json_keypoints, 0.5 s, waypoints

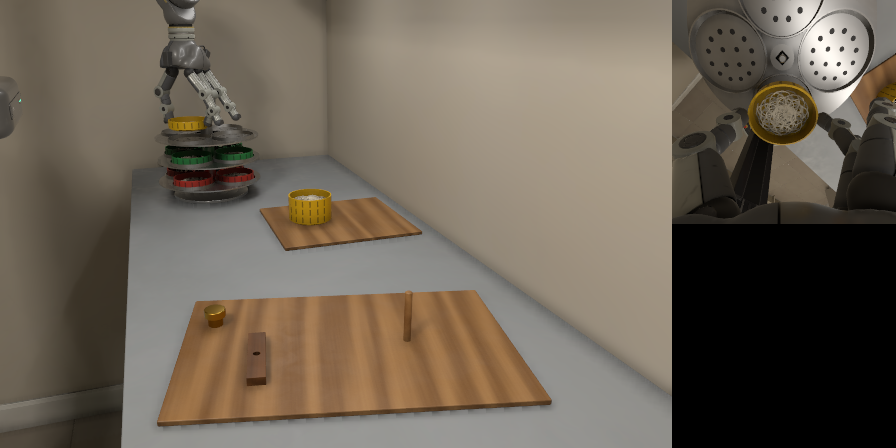R 501 312 217, 0 -1 -100, 68 -73 0, 92, tips 0 -60 176, 30 114 166, 0 55 178, -30 107 169. Base. Camera 278 -1125 434, 37 87 -33, 92 -39 -1
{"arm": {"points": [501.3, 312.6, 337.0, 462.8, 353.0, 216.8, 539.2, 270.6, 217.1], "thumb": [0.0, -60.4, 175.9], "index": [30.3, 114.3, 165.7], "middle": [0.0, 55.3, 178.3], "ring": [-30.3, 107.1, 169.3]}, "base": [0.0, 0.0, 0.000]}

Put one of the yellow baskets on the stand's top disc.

{"arm": {"points": [501.8, 312.1, 324.0, 468.1, 347.3, 203.9, 534.5, 275.9, 204.0], "thumb": [0.0, -56.8, 176.0], "index": [30.3, 114.7, 165.4], "middle": [0.0, 49.8, 178.2], "ring": [-30.3, 107.2, 169.2]}}
